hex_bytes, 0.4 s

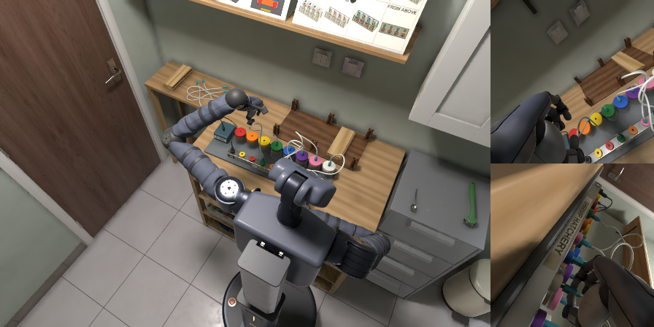R 253 1256 823, 64 16 75, -76 -2 65, 2, tips 18 34 106, 18 57 107, 7 46 63, -10 43 56, -22 42 51. L 15 976 921, 0 100 0, -50 1 -86, 15, tips 17 -26 106, 17 -69 107, 7 -44 74, -10 -40 66, -21 -39 59. Base. Camera 2204, -2 81 58, 100 3 0

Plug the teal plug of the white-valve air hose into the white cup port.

8467E881C800800800FFC80E89B789823781780800800800800800800800800800800800800800800800D7A800800800800800800800800800800800800800800800800800800
